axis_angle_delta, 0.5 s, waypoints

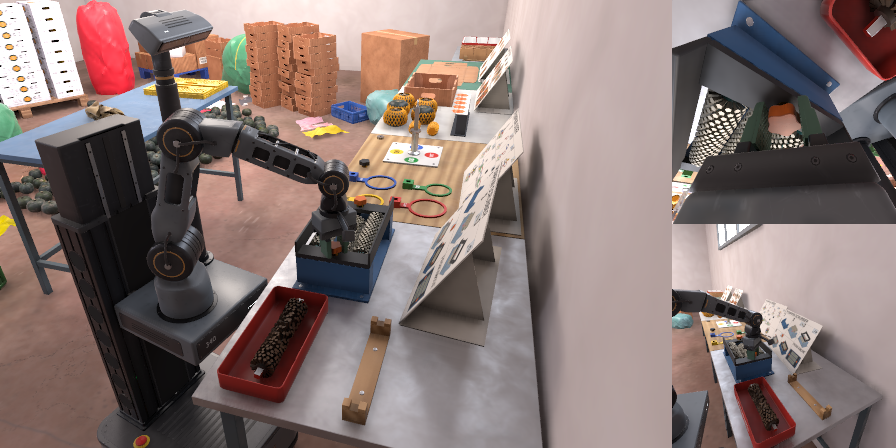R 408 188 115, -1 0 -100, -51 -86 1, 35. Base. Camera 906 -654 757, -44 74 -51, 87 50 -1

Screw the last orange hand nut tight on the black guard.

position: 0.0 0.0 0.0; rotation: 0.00 0.00 -1.00 27.2; gripper: 0.0
base: 0.0 0.0 0.0
